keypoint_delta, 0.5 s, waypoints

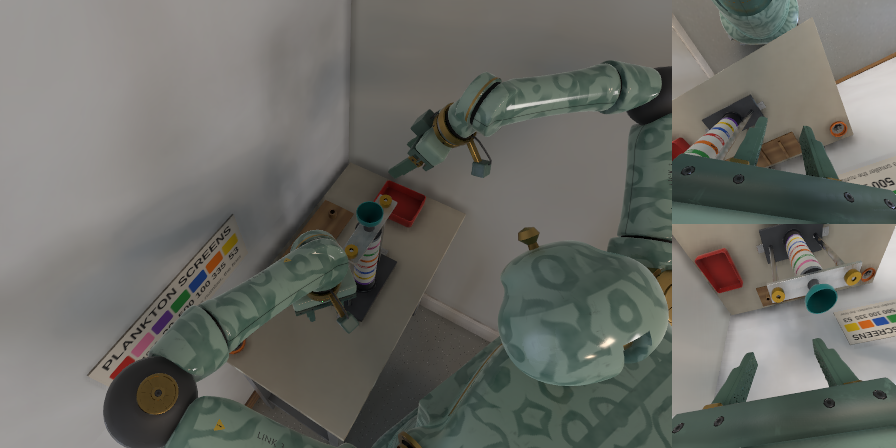R 124 611 552, -45 85 27, -52 0 -86, 70. L -32 778 314, 1 100 1, -95 1 -32, 42. Base. Camera 1051, -1 83 55, 100 1 0

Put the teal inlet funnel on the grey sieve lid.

R517510528499501499501500498 L502499502498500499498501499 B500500500
